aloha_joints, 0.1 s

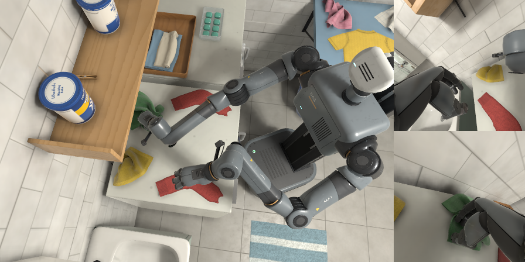R joints 66 17 -45 25 17 -80 91, 761 -301 871, -1 -5 -100, 37 -93 5, 26, tips 17 26 124, 25 68 125, 6 68 124, -15 68 121. L joints 56 27 -34 100 25 -87 43, 673 39 1094, 22 -3 -98, -96 17 -22, 32, tips 17 -23 123, 26 -71 124, 6 -71 124, -15 -72 121. Torso joints 637. Base. Camera 692 213 2095, -11 -31 -94, -94 34 0
[0.973, 0.468, -0.596, 1.743, 0.434, -1.513, 0.748, 0.33, 0.017, -0.023, 0.123, 0.026, -0.071, 0.124, 0.006, -0.071, 0.124, -0.015, -0.072, 0.121, 1.160, 0.291, -0.791, 0.441, 0.294, -1.393, 1.589, 0.27, 0.017, 0.026, 0.124, 0.025, 0.068, 0.125, 0.006, 0.068, 0.124, -0.015, 0.068, 0.121, 0.637, 0.000, 0.000, 0.000]

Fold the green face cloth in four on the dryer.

[0.976, 0.466, -0.596, 1.738, 0.435, -1.512, 0.747, 0.33, 0.017, -0.023, 0.124, 0.026, -0.071, 0.124, 0.006, -0.071, 0.124, -0.015, -0.072, 0.121, 1.164, 0.283, -0.799, 0.417, 0.300, -1.379, 1.590, 0.01, 0.019, 0.048, 0.117, 0.024, 0.057, 0.121, 0.006, 0.062, 0.122, -0.014, 0.063, 0.121, 0.637, 0.000, 0.000, 0.000]
